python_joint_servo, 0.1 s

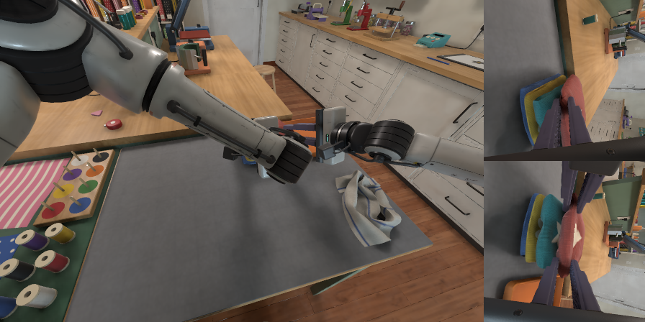R joints 73 60 -82 114 -136 33 -39, 598 -145 925, 74 47 -48, 48 13 87, 21. L joints 113 -9 -122 96 54 -80 38, 570 -34 925, 85 15 -51, 49 13 86, 13. Torso joints 288. Base. Head 0 46. Camera 151 0 1259, 70 0 -72, 0 -100 0
right.servo_j([1.278, 1.043, -1.429, 1.996, -2.380, 0.580, -0.683])
right.gripper.move(0.021)
left.servo_j([1.976, -0.150, -2.131, 1.678, 0.948, -1.403, 0.659])
left.gripper.move(0.013)
torso.move(0.288)
base.move(0.000, 0.000, 0.000)
head.move(-0.001, 0.798)

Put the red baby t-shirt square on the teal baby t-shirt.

right.servo_j([1.284, 1.043, -1.430, 2.002, -2.378, 0.592, -0.686])
right.gripper.move(0.032)
left.servo_j([1.977, -0.157, -2.133, 1.680, 0.945, -1.413, 0.661])
left.gripper.move(0.032)
head.move(-0.001, 0.800)
